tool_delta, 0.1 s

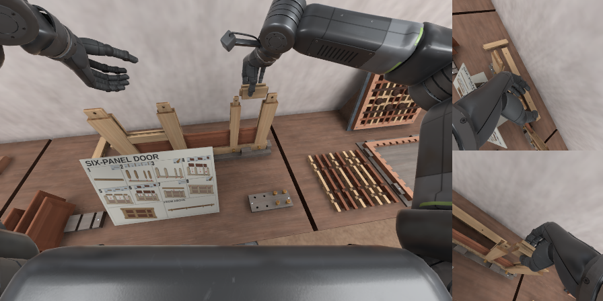R 76 295 457, 1 100 -2, -17 2 99, 23, tips 15 28 124, 21 65 126, 4 65 125, -13 65 121, -28 64 109. L -257 193 400, 57 52 64, 78 -59 -22, 50, tips 15 -14 124, 21 -79 126, 3 -79 125, -13 -80 122, -27 -82 109. Base. Head 0 55. Camera 672, 0 82 57, 100 0 0

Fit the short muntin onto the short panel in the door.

R500500517500500500486t500523492i500486495m500493497r500498499l500499500 L500500500500500500501t500500500i500500500m500500500r500500500l500500500 B500500500
